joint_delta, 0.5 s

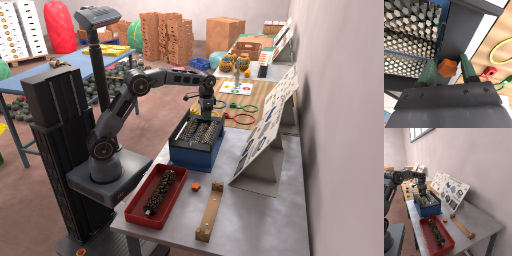R joints -57 31 73 0 76 17, 346 444 113, 0 0 -100, -64 77 0, 50. Torso joints 335. Base. Camera 906 -654 757, -44 74 -51, 87 50 -1

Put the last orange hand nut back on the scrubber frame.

R500495460501544515499 B500500500
